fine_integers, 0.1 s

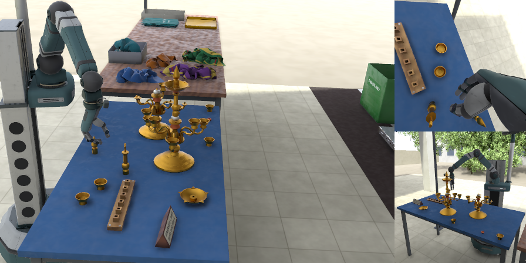R 274 -487 178, 57 19 -80, -80 -11 -59, 22, tips 15 29 125, 21 65 125, 4 65 125. Base. Camera 260 -2044 931, 22 88 -42, 97 -22 4
27415,-48653,17758,-19629,16498,-4460,2152,1511,2866,12461,2092,6510,12519,386,6525,12515,0,0,0

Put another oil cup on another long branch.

24376,-53708,16012,-20263,15605,-4605,2149,1524,2856,12460,2089,6517,12517,389,6533,12512,13,0,-4
